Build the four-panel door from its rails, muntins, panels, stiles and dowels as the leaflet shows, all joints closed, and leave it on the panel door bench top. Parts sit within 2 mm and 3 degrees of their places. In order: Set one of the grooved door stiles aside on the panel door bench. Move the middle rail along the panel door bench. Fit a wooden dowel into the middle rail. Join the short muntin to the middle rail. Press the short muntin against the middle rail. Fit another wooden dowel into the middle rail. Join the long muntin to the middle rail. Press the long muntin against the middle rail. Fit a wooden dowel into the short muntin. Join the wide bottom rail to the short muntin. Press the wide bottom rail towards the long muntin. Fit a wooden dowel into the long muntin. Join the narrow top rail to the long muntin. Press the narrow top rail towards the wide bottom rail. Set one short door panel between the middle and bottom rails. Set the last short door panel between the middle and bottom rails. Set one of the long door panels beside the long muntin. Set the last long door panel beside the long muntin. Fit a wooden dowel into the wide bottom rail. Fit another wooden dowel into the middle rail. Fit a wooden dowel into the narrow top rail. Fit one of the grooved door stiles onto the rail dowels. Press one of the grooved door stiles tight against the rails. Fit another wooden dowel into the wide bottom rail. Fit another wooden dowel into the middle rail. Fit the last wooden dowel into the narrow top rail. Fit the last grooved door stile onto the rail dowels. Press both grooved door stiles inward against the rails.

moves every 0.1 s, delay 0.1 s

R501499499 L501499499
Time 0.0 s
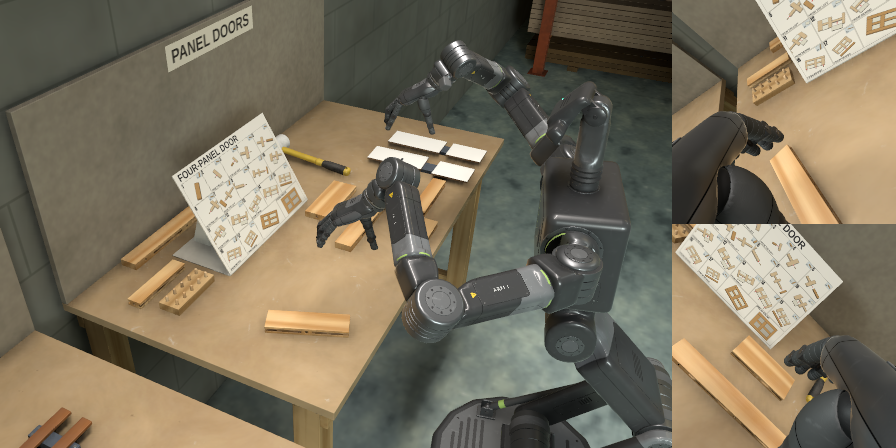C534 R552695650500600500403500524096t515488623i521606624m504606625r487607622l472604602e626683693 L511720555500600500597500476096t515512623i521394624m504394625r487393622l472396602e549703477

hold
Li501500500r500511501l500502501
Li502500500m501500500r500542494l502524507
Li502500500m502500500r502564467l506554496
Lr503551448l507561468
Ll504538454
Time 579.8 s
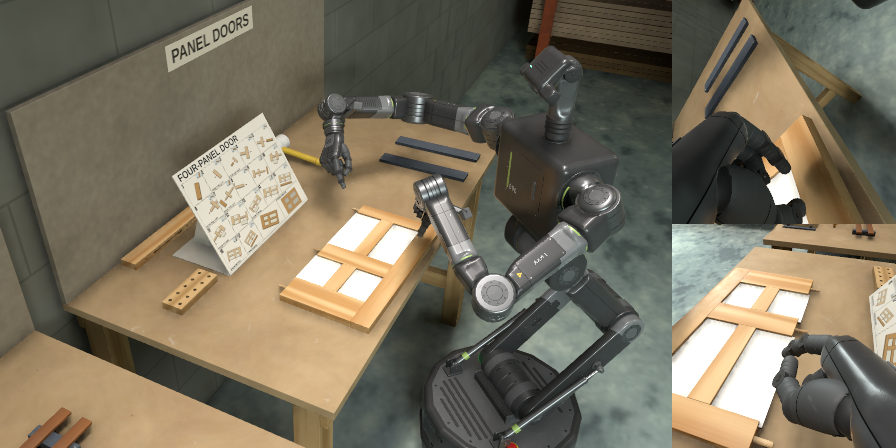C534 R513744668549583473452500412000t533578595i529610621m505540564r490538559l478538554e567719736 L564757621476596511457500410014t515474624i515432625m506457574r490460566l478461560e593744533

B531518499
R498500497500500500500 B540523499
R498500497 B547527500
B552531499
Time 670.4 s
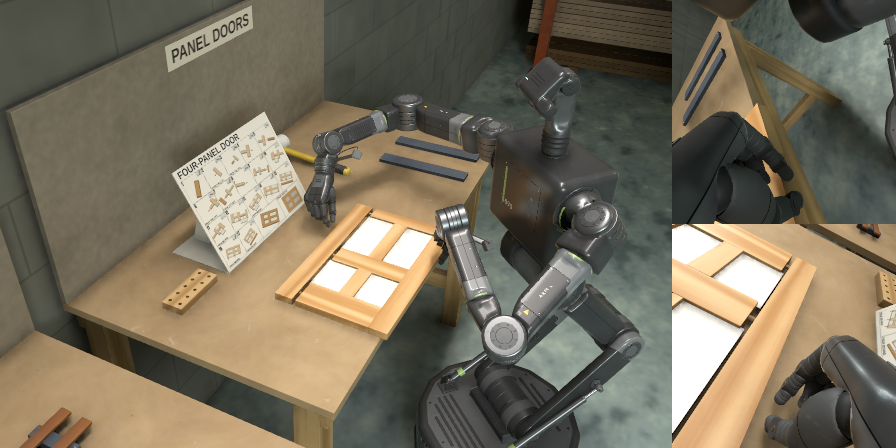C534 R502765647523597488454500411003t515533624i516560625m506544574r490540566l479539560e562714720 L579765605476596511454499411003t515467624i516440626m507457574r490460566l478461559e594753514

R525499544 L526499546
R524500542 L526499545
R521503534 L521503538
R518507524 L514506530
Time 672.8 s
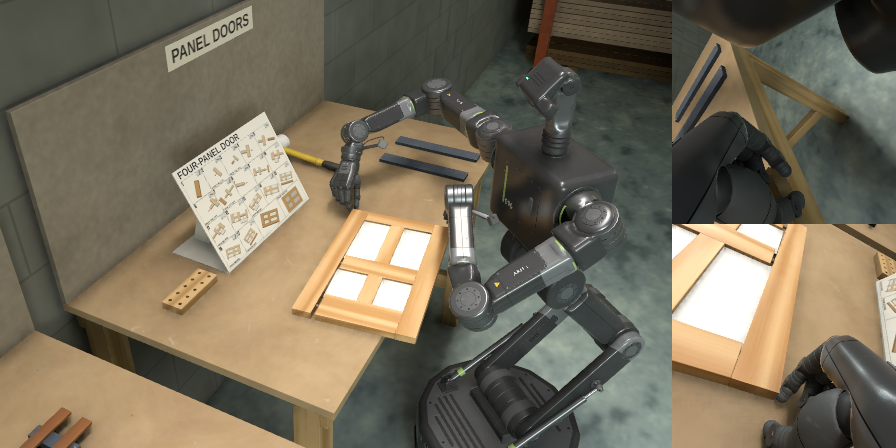C534 R516769667520597489452500412011t515527624i515563624m506544574r490540566l479539560e582708732 L587770631479597511452500412010t516471624i515434626m507457574r490460566l478461559e584752535

R494481500499497497500 L501480491t489512499i500499500
R495476501i500503500 L503476494t492507499
R496476501i499504501 L504476497t503497501e488481502
R498481500i499504502 L504480498t509491501e487475499
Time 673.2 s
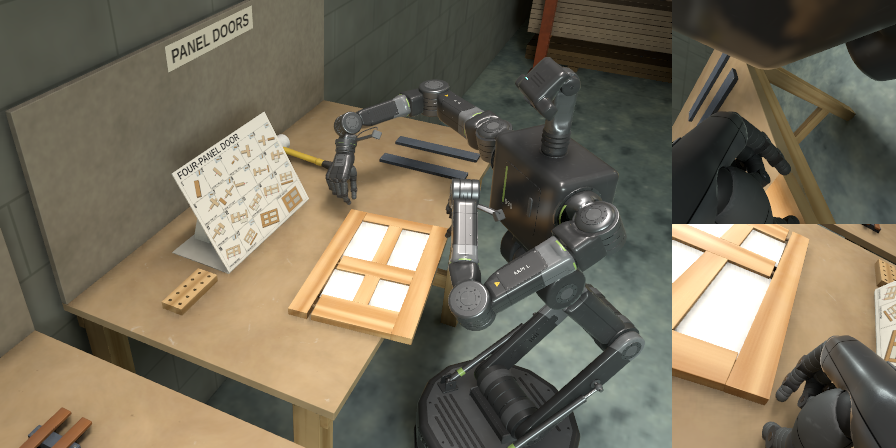C534 R514761668523596488455500411012t515527624i516563624m506544574r490540566l479539560e579708731 L588762629477596513454501411025t504484623i515433626m507457574r490460566l478461559e582749533

R499488500i499503501 L502487498t510490501e490480498
Ri499502501 L501494498
L501499498500500500500
L500499499
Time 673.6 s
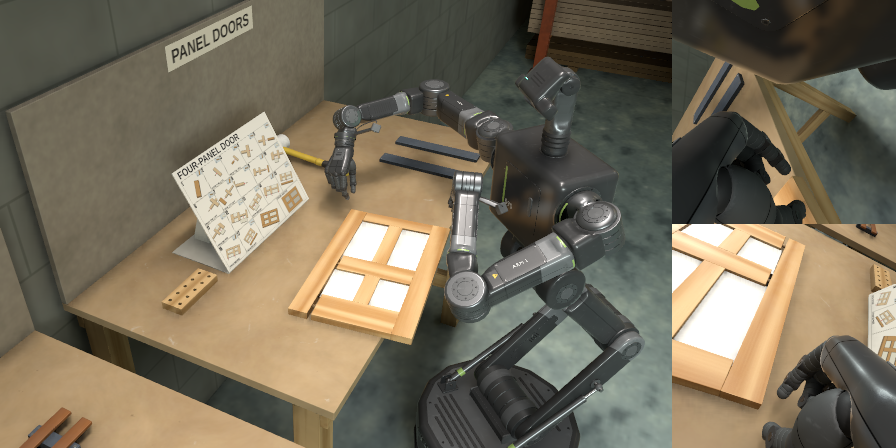C534 R514758668524596488455500411014t515527624i515567625m506544574r490540566l479539560e579708731 L589757629477597512454500411015t514474624i515433626m507457574r490460566l478461559e579742532

hold
hold
hold
R500499498
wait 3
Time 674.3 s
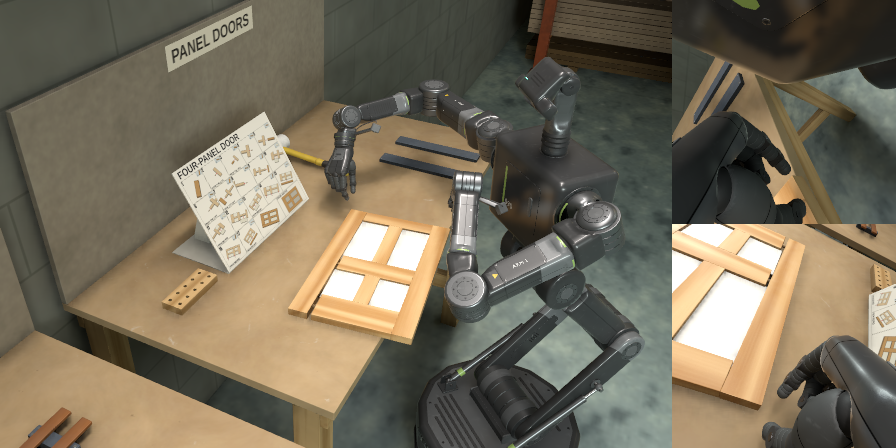C534 R513758668524596488455500411014t515527624i515568626m506544574r490540566l479539560e579708731 L589757629477596512454500411014t515474624i515433626m507457574r490460566l478461559e579742532

B501502500
B504512499
B508527499
B513542499
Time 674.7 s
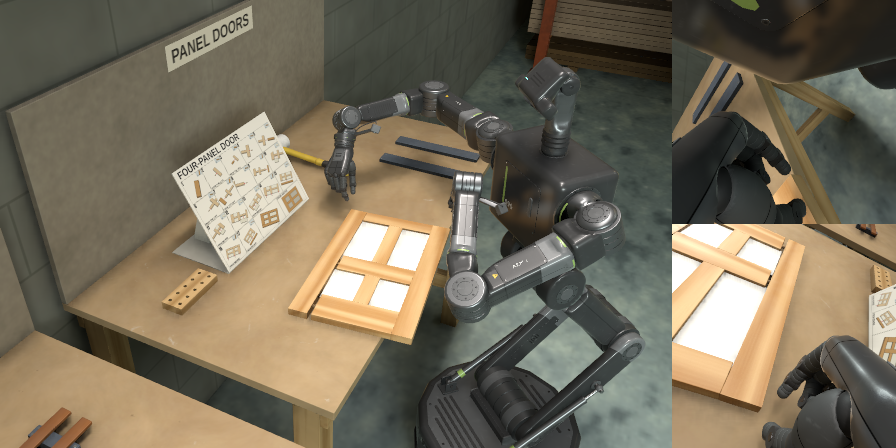C534 R514758665524596488454500411014t515527624i515568626m506544574r490540566l479539560e579708726 L589758625477597512454499411014t515474624i515433626m507457574r490460566l478461559e579742527

B516552499
R500499495500499500500 B518555498
B517551498
R499501504 B513541498
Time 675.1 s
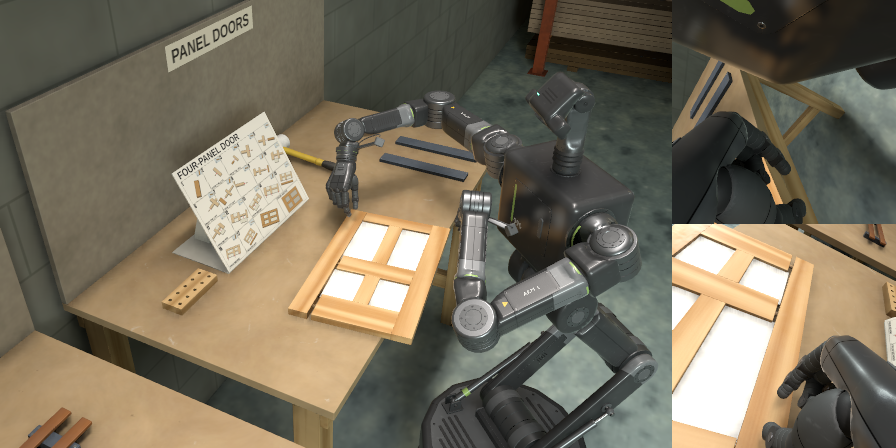C534 R515757642523597488455500411014t515527624i515568626m506544574r490540566l479539560e580708709 L590757602477596513453500412014t515474624i515433626m507457574r490460566l478461559e579742510

B508527499
hold
hold
hold
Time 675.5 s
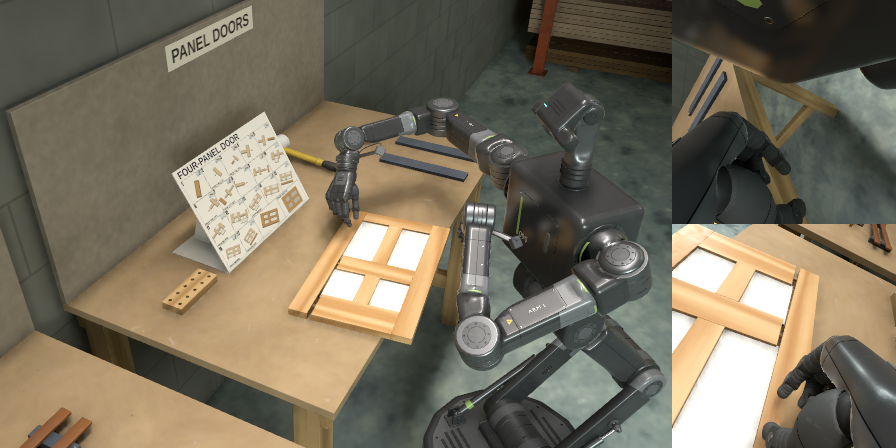C534 R515757633524596488455500411014t515527624i515568626m506544574r490540566l479539560e581708696 L590757593477596513453500412014t515474624i515433626m507457574r490460566l478461559e579742498

hold
hold
hold
hold
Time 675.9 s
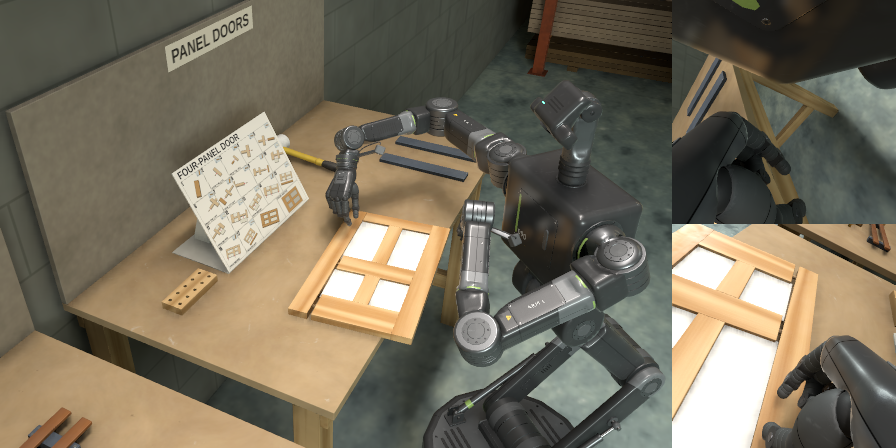C534 R515758634524596488455500411014t515527624i515568626m506544574r490540566l479539560e581708697 L590757594477596512453500412014t515474624i515433626m507457574r490460566l478461559e579742498

hold
hold
hold
R500499497i500498500 L500499497i500501500
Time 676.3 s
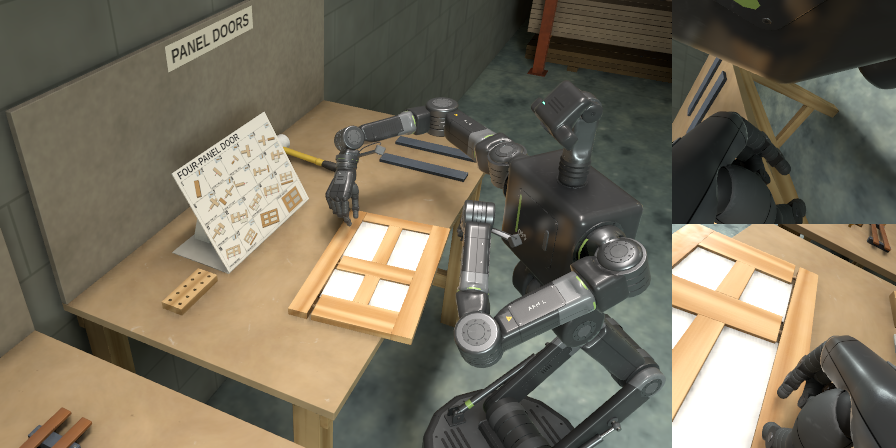C534 R515758634524596488455500411014t515527624i515568626m506544574r490540566l479539560e581708697 L590758594477596512453500412014t515474624i515433626m507457574r490460566l478461559e579742498

R494499488t500504500i500494500 L495500488500499500500t500495500i500506500
R488500477500499500500 L488500478500498500500
R480500465500498500500t500504500i500495500 L479501466500497500500t500495500
R475501456500497500500t500504500 L474502457500497500500t500498499i500503499
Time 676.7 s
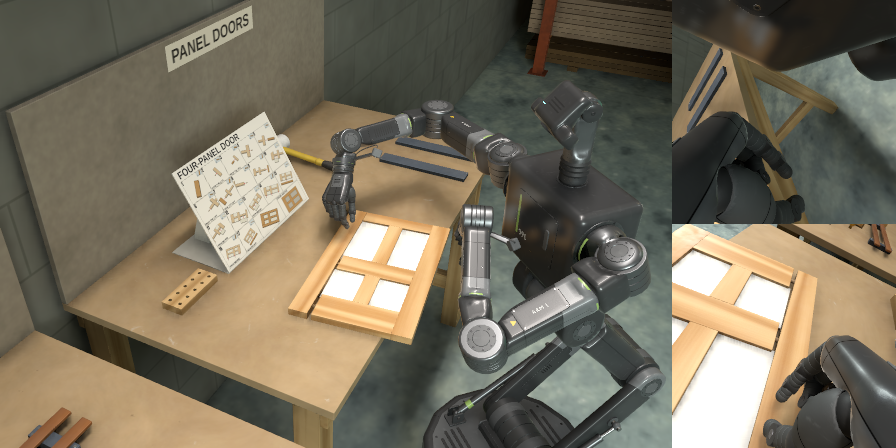C534 R512758629524596488455500410008t515530624i515562626m506544574r490540566l479539560e577710695 L587758589476596512455500411008t515470624i515438626m507457574r490460566l478461559e581742494

R471500450500497500500t500501500i501497499 L471502451500497500500t501493498i502508498m500500499r500500499l501500499
R471499450501497501500t500506498i501492497m500500499r500500498l500500499 L471501451500496499500t500499500i500502500m499500500r499500500l501500500
R472499450501497501500t500499500i500499500m500500501r499500500l499500500 L471500451500496499500t501495499i501505499m500500499r500500499
R472499451500497501500t500504499i500497499m500500499r500500499l500500499e462504461 L472499452500496500500t501491498i501508497m500500497r500500497l500500498
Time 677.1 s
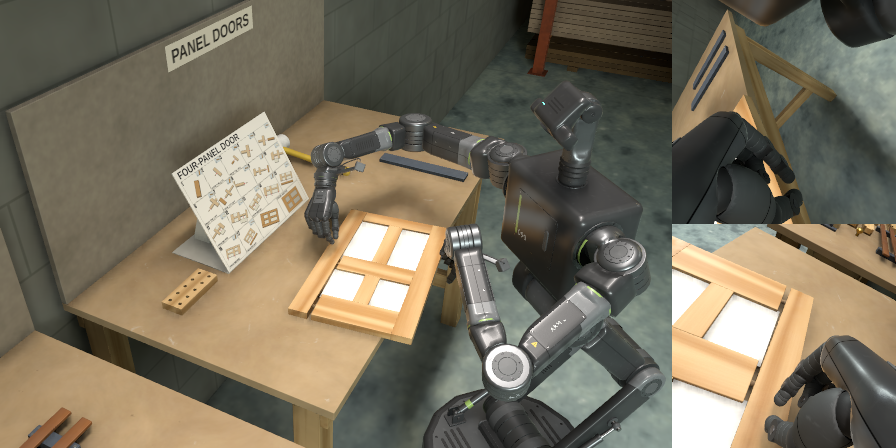C534 R500758609525596490460500409001t515534623i516556624m506544574r490540565l479539559e561715683 L575759569477597511460501409001t515466624i516443625m506457573r490460566l479461559e589742476

R472499451500497501500t501507498i501494498m500500497r500500497l500501498 L472500451499496500500t499501501i499497501m500500501r500500501l500500501
R472498450500497501500t501510497i502491496l501501497 L472501451499496500500r500500501
R473500450500497501500t501506498i501495498m500500497r500500497 L472503452500496500500t499506502
R472500450500498501500t499494503i498509503m500500502r500500502l500500502 L474504454500497500500
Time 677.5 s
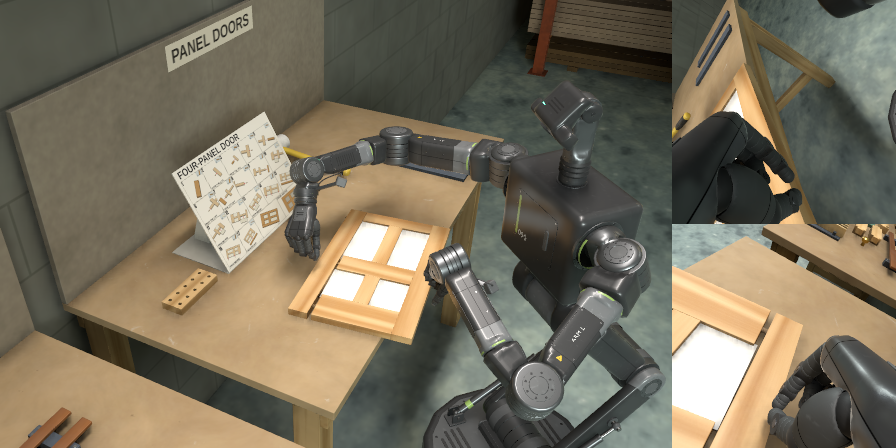C534 R489758588525596491464500407000t516540622i517551622m506544571r490540563l479540557e546716665 L563759549476597510464501407001t515465624i516441626m506457574r490460566l479461559e599740463

R473502451500498501500i498509503r500500502l500500502 L478505462499497500500t500501500i500499500
R474504454500497501500 L484504472
R478505461t500498500m500500502r500500502l500500501 L492503484
R484504471500499501500m500500501 L498500494500499500500
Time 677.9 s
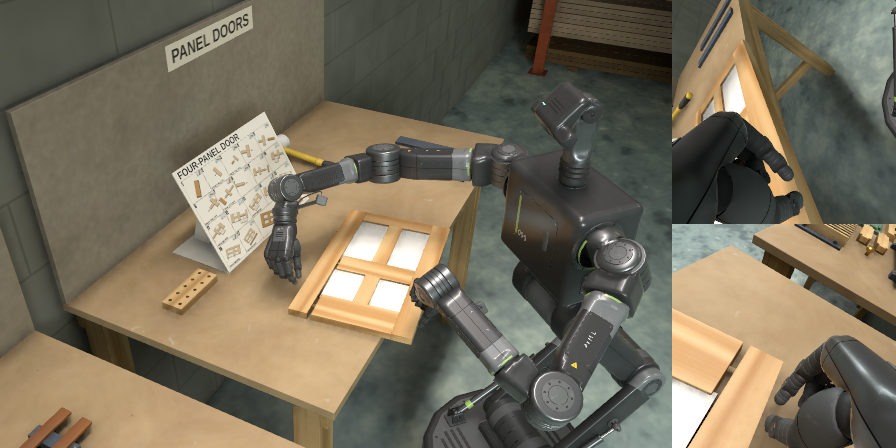C534 R477760567526596492468500405004t515533625i516560625m506544574r490540565l479540559e535717636 L555761534476597509468500405004t515467624i516440626m506456574r490460566l479461560e606739456

R492502485 L501499500
hold
R500499501500500501500
R501499501
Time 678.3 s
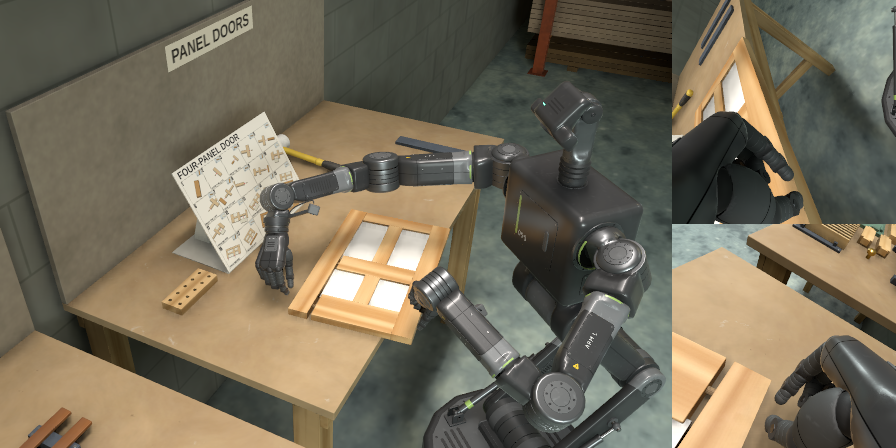C534 R474761563525597492468500405004t515533624i516560625m506544574r490540566l478540559e534717630 L555761534476597509468501405004t515467624i516440626m506456574r490460566l479461560e606739456

hold
hold
hold
R502499501
hold
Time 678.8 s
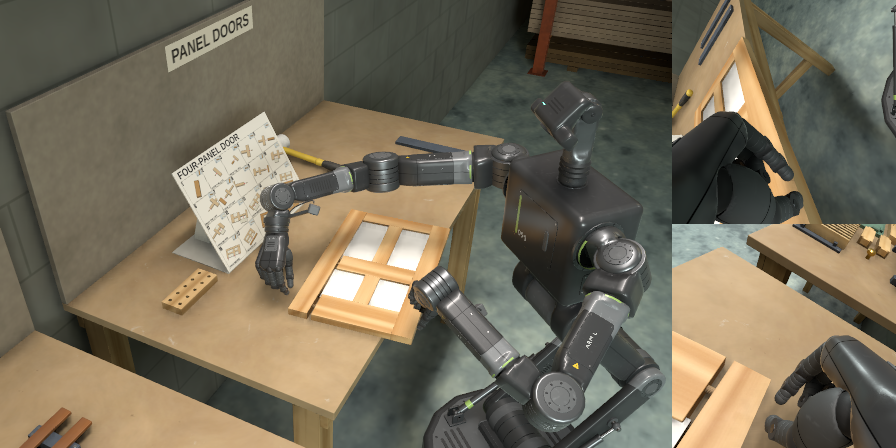C534 R474761563525597492468500405004t515533624i516560625m506544574r490540566l478540559e534717630 L555761534476597508468500405004t515467624i516440626m506456574r490460566l479461560e606739456

hold
hold
R502503500 L501504500
R502509500 L501509500
R502515500e500504499 L500515500
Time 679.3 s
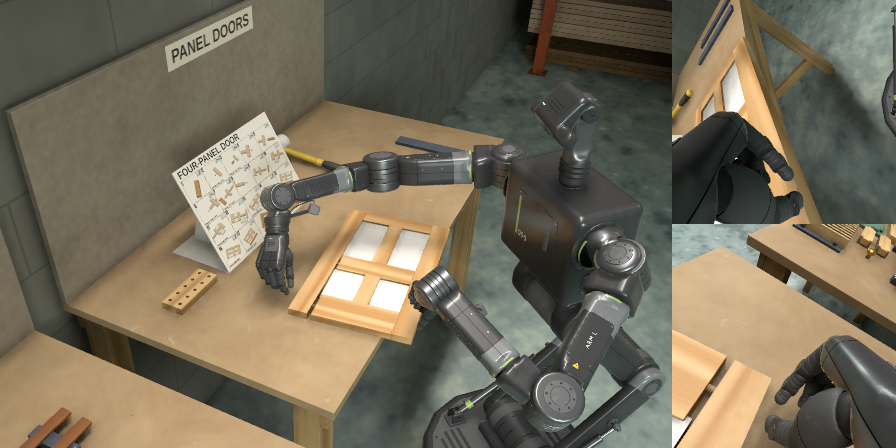C534 R475762563525597492468500405004t515533624i516560625m506544574r490540566l478540559e534717630 L555762534476597509468500405004t515467624i516440626m506456574r490460566l479461560e606739456

R502516500 L500516500500500501500
R502514500 L500515501
R502510500 L500510501
R505505499 L497506502
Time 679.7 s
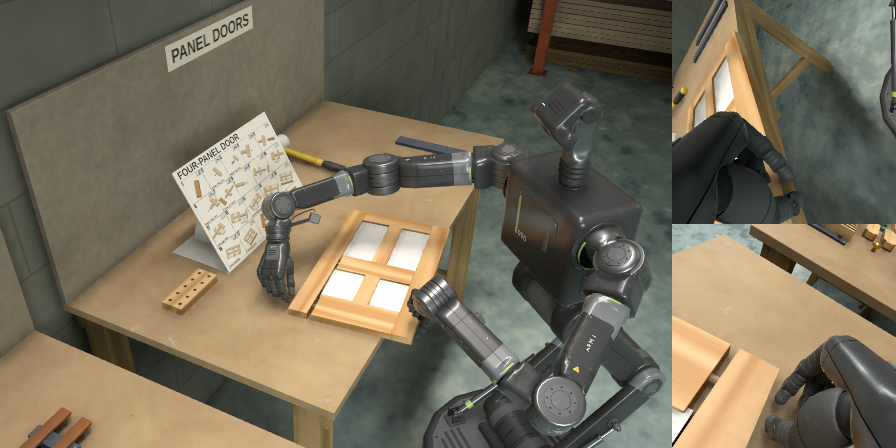C534 R475768563525597492468500405004t515533624i516560625m506544574r490540566l478540559e534720630 L554768534475597509468500405004t515467624i516440626m506456574r490460566l479461560e608742456

R508501498 L494501502
R507498498 L495499502
R508498498 L494498502
R523499491 L479499508
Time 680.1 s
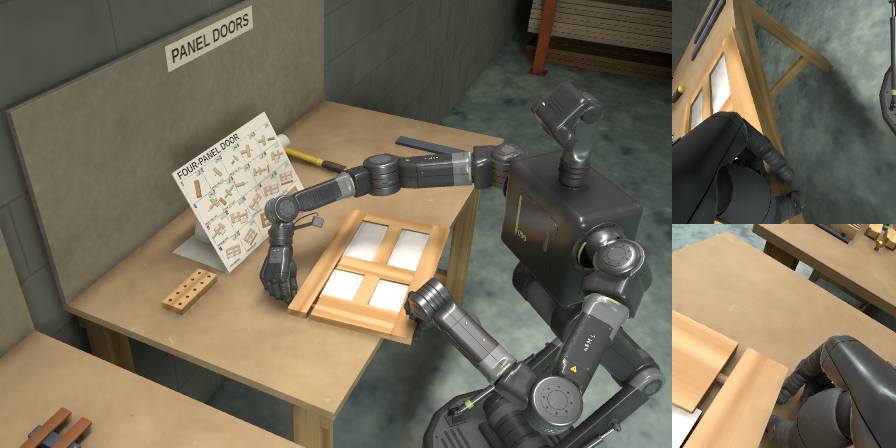C534 R477770563524597492468500405004t515533624i515561625m506544574r490540566l478540559e535721632 L553770535476597508468500405004t517467625i516441626m506457574r490460566l479461560e607743458

R539499485 L462499513500500501500
R539499484 L463499512t495499499i497496500
R500499501500500500500t504499501i501492499 L500499501500500500500t492498499i495493501
R496500502t507497502i503485498 L498499500t490499499i494493501
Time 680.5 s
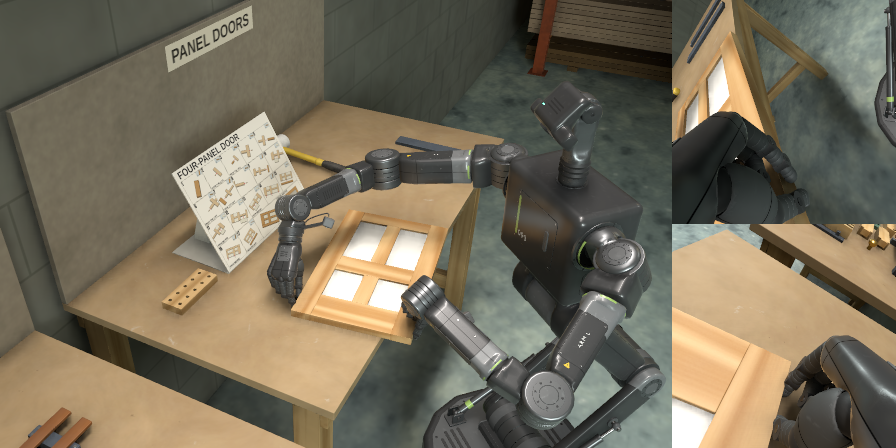C534 R481769563520598492463499407007t510536623i513572627m506544574r490540566l478540559e536721641 L552770536481598508466501406002t522467625i519444624m506457574r490460566l479461560e604743460

Rt508497502i503484497 Lt490500500i495494502
Ri501494499 Li498498501
Rt506499500i501494498
R504499498 Lt493501500
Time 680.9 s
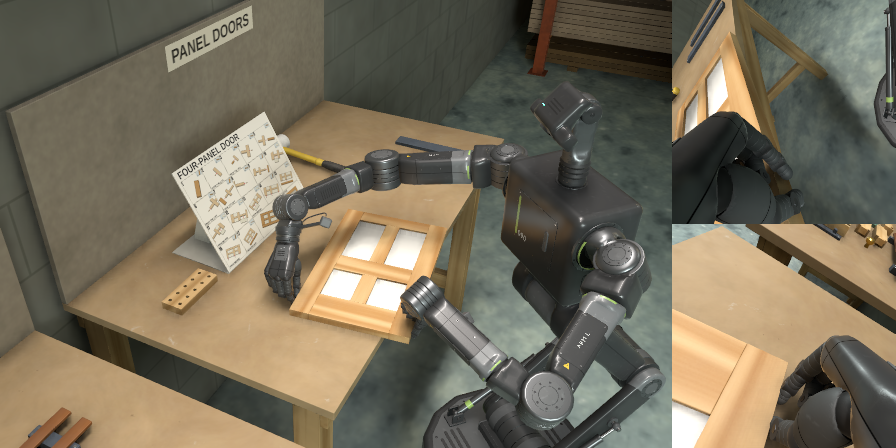C534 R478769564520598492463500407004t513533625i516560626m506544574r490540566l478540559e536721639 L552770536481598508466501406003t516466624i515439626m506457574r490460566l479461560e603743460

R500499500t507499500 L504498500
R495497502i501497499 L509497498t492501500
R495493504500498499500 L511494499501499502500i499501500
R498490506499497498500i499503501 L510490503501498503500i500502499
